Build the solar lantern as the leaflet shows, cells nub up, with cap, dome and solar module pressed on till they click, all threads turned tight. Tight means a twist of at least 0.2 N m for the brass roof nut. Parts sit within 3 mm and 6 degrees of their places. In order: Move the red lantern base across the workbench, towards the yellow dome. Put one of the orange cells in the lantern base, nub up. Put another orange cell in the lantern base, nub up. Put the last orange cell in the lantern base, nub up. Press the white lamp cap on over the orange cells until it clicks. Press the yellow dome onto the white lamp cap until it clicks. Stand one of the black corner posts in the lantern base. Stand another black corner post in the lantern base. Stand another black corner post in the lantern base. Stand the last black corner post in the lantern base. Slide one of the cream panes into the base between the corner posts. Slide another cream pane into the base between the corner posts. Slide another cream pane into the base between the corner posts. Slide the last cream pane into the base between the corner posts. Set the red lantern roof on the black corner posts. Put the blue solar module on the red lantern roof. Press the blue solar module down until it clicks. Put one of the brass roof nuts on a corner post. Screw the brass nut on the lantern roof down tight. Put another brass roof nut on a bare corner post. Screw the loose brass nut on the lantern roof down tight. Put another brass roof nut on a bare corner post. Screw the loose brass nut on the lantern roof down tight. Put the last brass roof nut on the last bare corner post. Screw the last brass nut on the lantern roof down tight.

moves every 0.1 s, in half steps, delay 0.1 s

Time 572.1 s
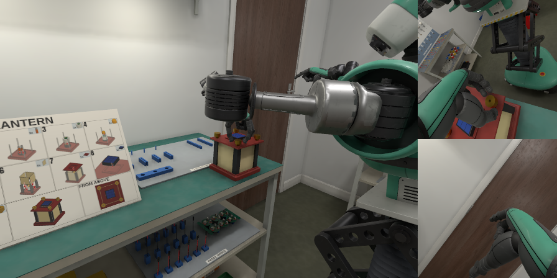C517 R618519558459576550452435559072t516488623i515606623m506544574r490540566l479539559e725511481 L529562455500600500400500507030t515475624i524430625m506430625r490459566l479461559e510514378

L499498498500410500500t501487497i499506499m500506498r500500498l500500498
L498498497500406500500t500499500i500501500m500501500r500500501l500501500
L499498498500406500500t499504501r500500501l500500501e503494415
L503498501500406500500t500506501
L503498501502406499500
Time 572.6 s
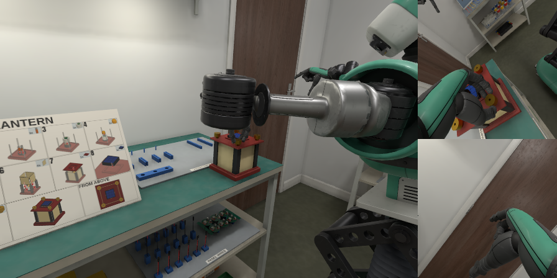C517 R618519558459576550452435559072t516488623i515606623m506544574r490540566l479539559e725511481 L529562455499600499432499426028t515474624i524431625m506432625r490460566l479461560e510513356

L502498499502412499500t500501500e510488443
L502498499502444499500
hold
hold
hold
